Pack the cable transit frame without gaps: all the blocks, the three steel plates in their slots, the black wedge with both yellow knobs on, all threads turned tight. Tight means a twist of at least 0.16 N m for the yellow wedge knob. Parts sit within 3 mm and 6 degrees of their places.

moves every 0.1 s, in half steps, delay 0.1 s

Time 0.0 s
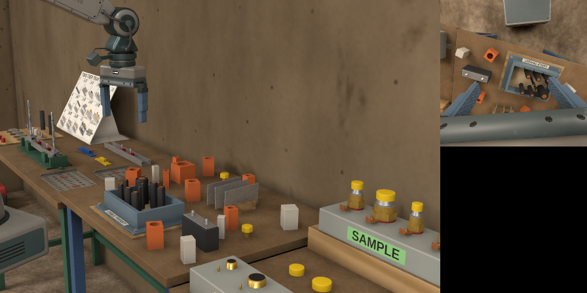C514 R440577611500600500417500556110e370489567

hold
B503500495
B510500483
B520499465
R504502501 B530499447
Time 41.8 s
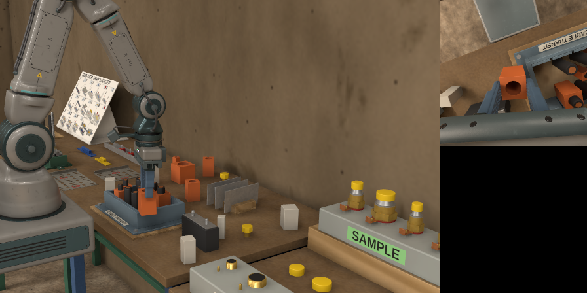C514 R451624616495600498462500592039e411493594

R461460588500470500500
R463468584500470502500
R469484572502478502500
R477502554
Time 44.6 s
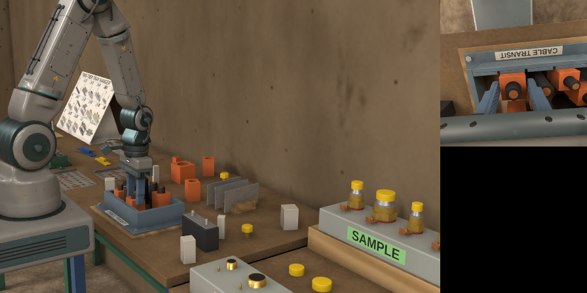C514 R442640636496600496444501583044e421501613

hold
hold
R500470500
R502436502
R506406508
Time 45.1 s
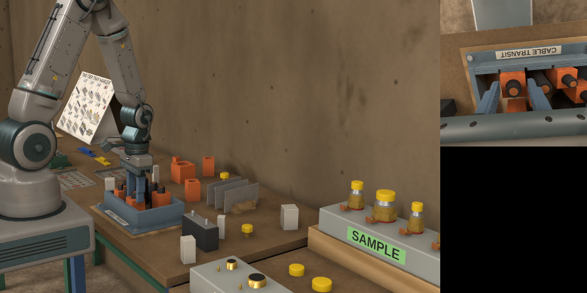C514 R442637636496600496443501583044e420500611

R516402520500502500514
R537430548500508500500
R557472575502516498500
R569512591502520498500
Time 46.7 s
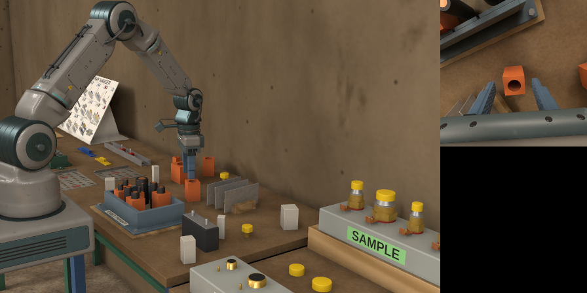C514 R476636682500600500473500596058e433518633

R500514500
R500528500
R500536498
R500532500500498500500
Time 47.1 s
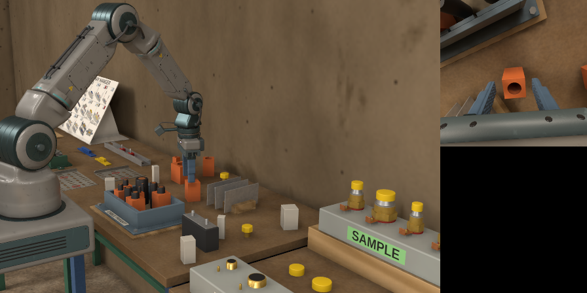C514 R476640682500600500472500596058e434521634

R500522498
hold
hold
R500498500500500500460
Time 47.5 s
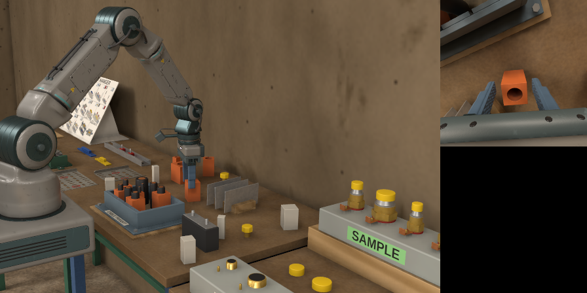C514 R476643682500600500472500596058e435522635

R500498500500500500460
R500500500500500500460
R500500500500500500490
R500500500500500500490
R500500500500500500490
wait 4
R494474494
R486446488
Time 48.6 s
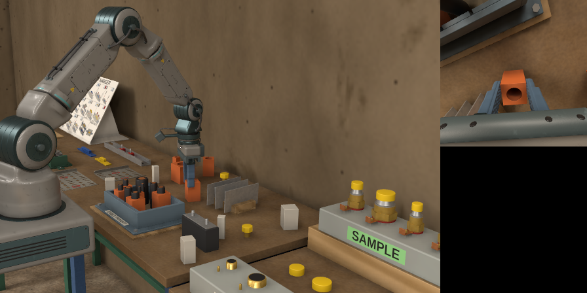C514 R476643682500600500472500596038e435521635

R474418482
R468412476500502500500
R466426474500506500500
R468450472500514500500
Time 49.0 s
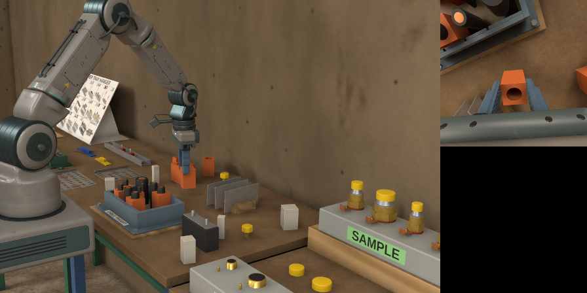C514 R471627678500600500473500596038e426510626

R468470474500524500500
R470478476500532500500
R468484474500538500500
R468488474500538500500
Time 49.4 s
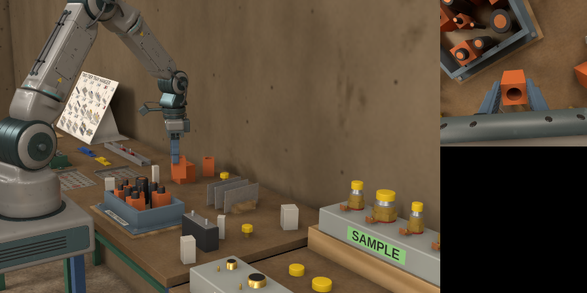C514 R465621673500600500490500599038e420504622

R466494472500538500500
R464496472500538502500
R462498468498538502500
R462496468498538500500
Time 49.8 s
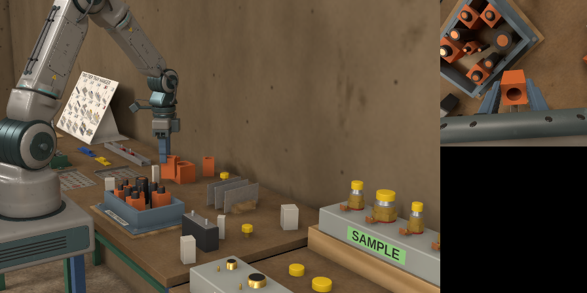C514 R457620667500600500517500599038e414501619

R460496470500538500500
R460498470500538500500
R462498468500536500500
R462498468500536500500
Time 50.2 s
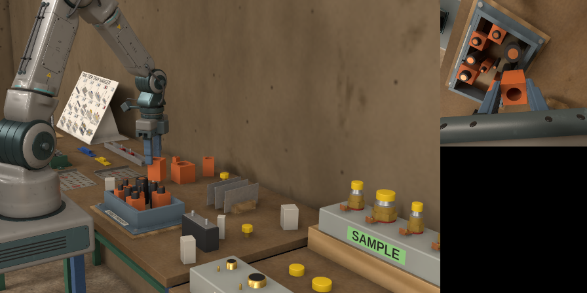C514 R451620661500600500540500592038e409498616

R462496468500538500500
R462498470500538500500
R462498470498538502500
R462498468498538502500
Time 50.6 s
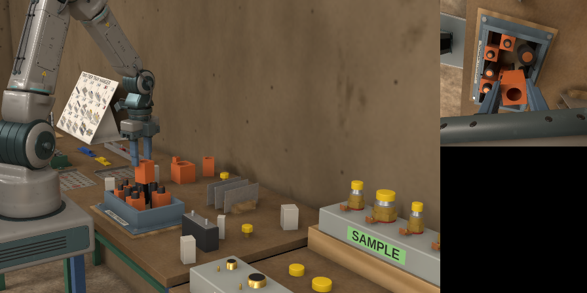C514 R442619654500600500565500576038e403495610

R462498468500538500500
R464498470500534500500
R476498482500522500500
hold
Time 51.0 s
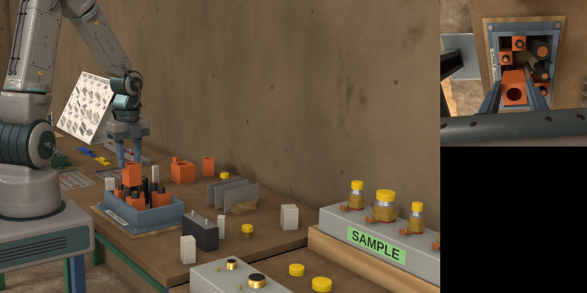C514 R435619648500600499580501560038e400493605

hold
hold
hold
R500512500
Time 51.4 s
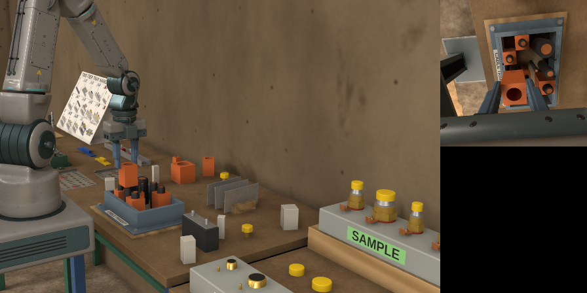C514 R434619648499600499582501557038e399493604

R500526500
R500534500
R500536500
R500536500502500500500
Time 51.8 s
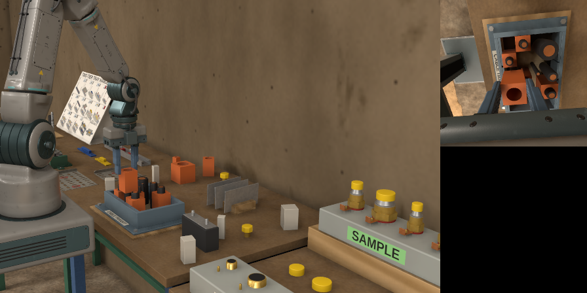C514 R434625648499600499582501557038e401494610

R500538500
R500542498
R500546498
R500550500
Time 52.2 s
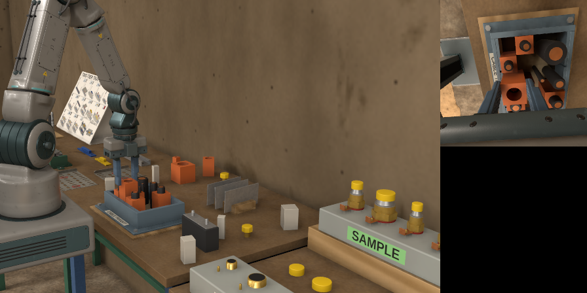C514 R434634647499600500582501557038e405498617

R500548500
R498532500
R498512498
hold
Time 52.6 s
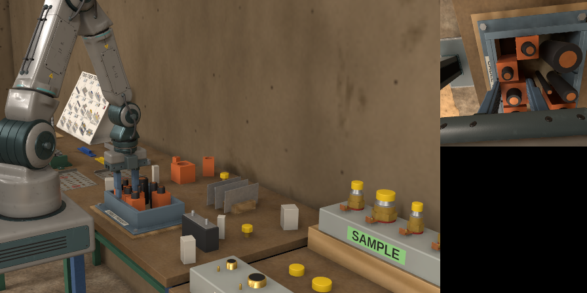C514 R434640648499600500582501557039e409501622

hold
R500502500
R500502500500500500510
R500502500500500500505
hold
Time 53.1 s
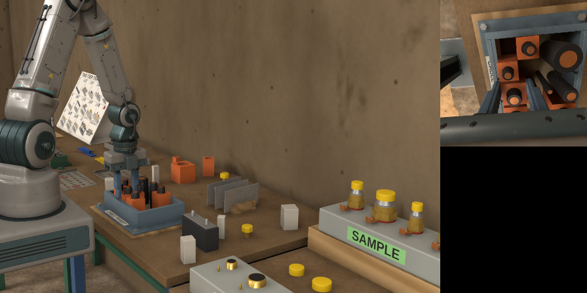C514 R434640647499600500582501557047e409501622

hold
hold
hold
R500470500
R502442504
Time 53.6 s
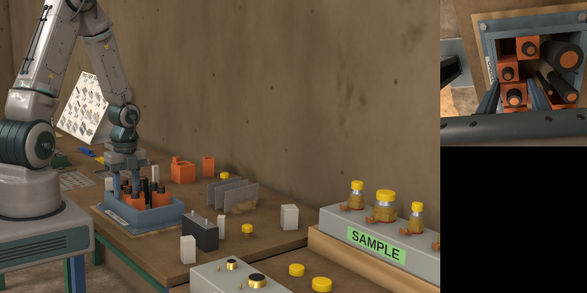C514 R434640647499600500582501557043e408500621

R506426518500494498500
R510436534500488498495
R513458552500476498500
R517480560498466498500
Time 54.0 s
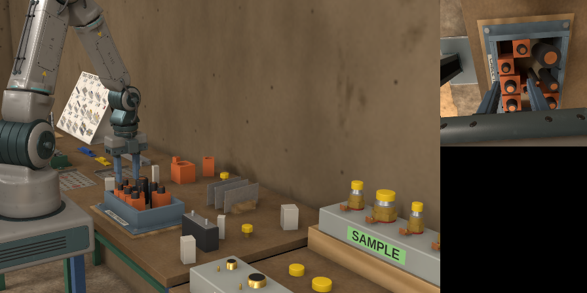C514 R435627652500600500579500561038e402496614

R519498570498460498500
R521506578500460498500
R523510582500460498500
R523508582500460496500
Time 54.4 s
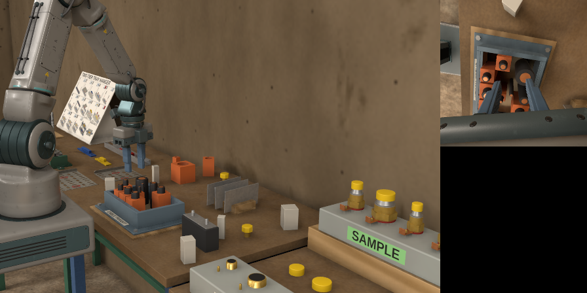C514 R439626667502600500560499580038e406501623

R523508582500460496500
R521510580502460496500
R523510580502458498500e532534540
R523510582500460498500e532536538
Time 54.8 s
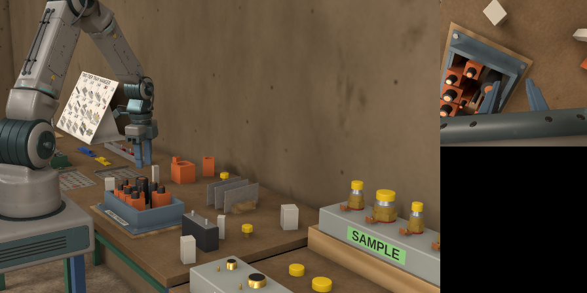C514 R444628683504600501535498594038e410507632

R523508582500460496500
R521510582500460496500
R521508582502460496500
R523510582502460498500
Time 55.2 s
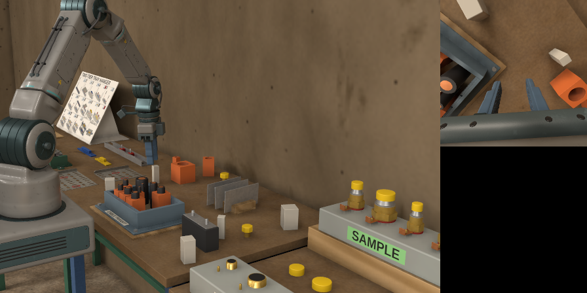C514 R448630700506600501507498600038e415515640

R523508580500460498500
R523510580500460496500
R523508582500460496500
R521510582502460496500
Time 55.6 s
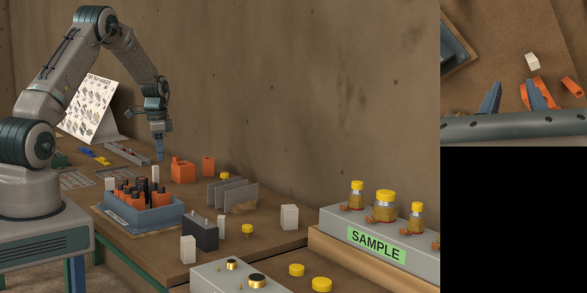C514 R453632717507600503479498598038e421526649

R523508582502460498500
R521510582500458496500
R523508582500458496500
R521510582500460496500
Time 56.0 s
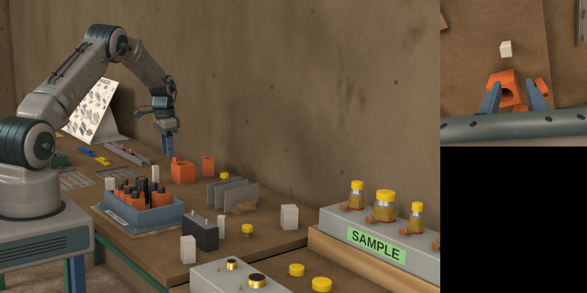C514 R457634733507600505451499587038e425541657

R521508580502462498500
R519508574502464498500
R513504548502476498500
hold
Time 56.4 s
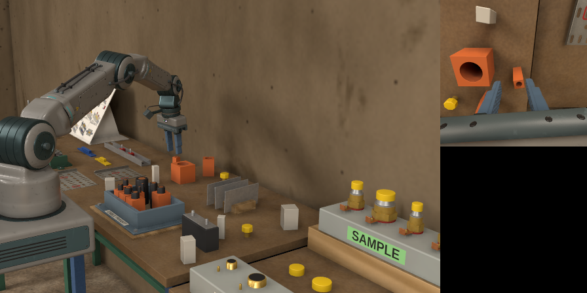C514 R461635749507600507430500572038e427560664

R502496502
hold
hold
R502514502
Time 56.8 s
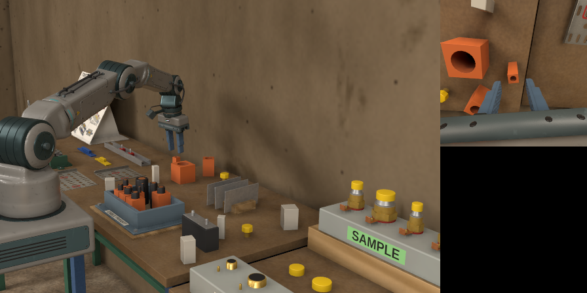C514 R462635750507599508429500571038e427560664

R502526500
R502536500
R502532500498498500500
R502522500
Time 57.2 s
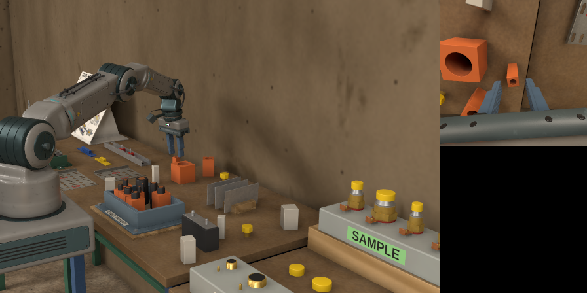C514 R462641750507599508429500571038e427564665

hold
hold
R500498500500500500461
hold
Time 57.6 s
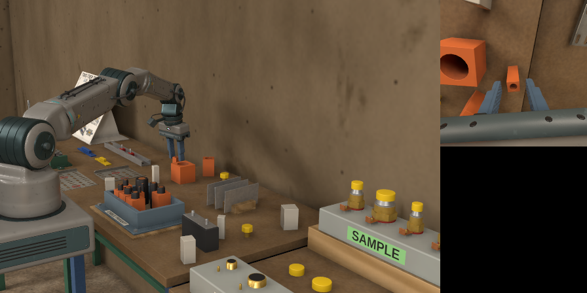C514 R462642750507599507429500570038e427566665

hold
hold
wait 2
R500474490
R498444480
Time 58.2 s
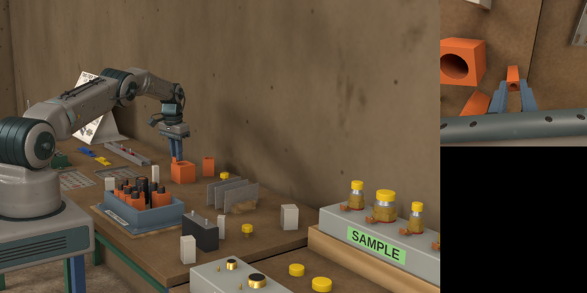C514 R462642750507599507429500570018e427566665

R494416460
R489414440500502500500
R485428418500504500500
R483450400500506500500
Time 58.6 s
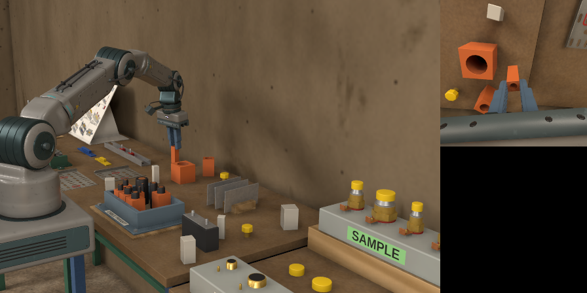C514 R461627741508599508429500571018e426540656

R481470390500508500500
R479482386498508502500
R479488384498508502500
R479490384498506502500
